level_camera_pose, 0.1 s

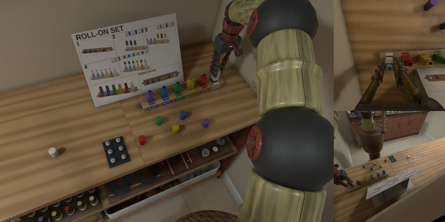R 267 705 722, -1 100 0, -92 -1 -40, 25. Base. Camera 796, 5 82 57, 100 -6 0
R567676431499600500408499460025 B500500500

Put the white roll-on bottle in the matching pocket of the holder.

R566677431499600500408499460015
